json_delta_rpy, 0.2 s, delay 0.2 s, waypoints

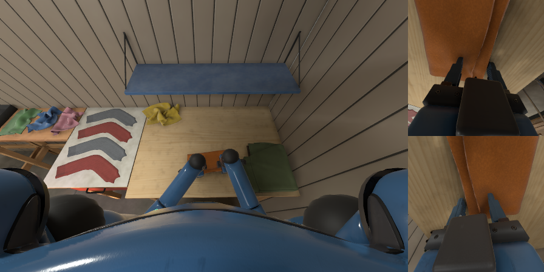R 375 -113 20, 13 2 -99, 98 16 13, 54. L 354 34 18, 14 2 -99, -98 -17 -14, 58. Base. Head 0 58. Camera 98 0 814, 53 0 -85, 0 -100 0

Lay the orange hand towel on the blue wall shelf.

{"right": {"position": {"x": 6.9, "y": 0.6, "z": -1.2}, "rotation": {"roll": 0.0, "pitch": 0.1, "yaw": 0.0}, "grip": 0.36}, "left": {"position": {"x": 7.5, "y": 0.7, "z": -1.4}, "rotation": {"roll": 0.0, "pitch": 0.3, "yaw": 0.0}, "grip": 0.36}, "base": {"forward": 0.1, "left": 0.0, "turn_left": 0.1}}
